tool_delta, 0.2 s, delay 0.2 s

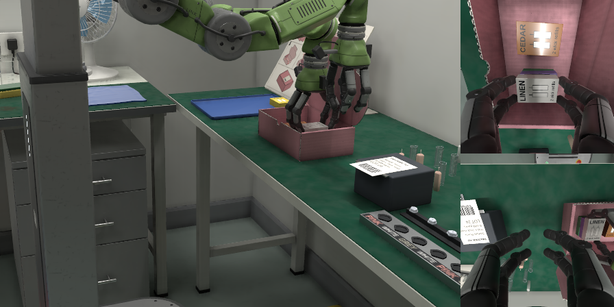R 265 369 1429, 0 100 0, -39 0 92, 21, tips 19 -19 147, 18 18 146, -18 18 147, -18 -18 146. L 214 464 1586, 0 100 0, 92 0 40, 65, tips 19 40 147, 18 -41 147, -18 -41 147, -18 41 147. Base. Camera 1281, 1 32 95, 100 -2 0

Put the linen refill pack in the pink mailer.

R499500501500500500501t500500500i500500500m500500500r500500500 L501500502500500500511t500505500i500495500m500495500r500505500 B500500500
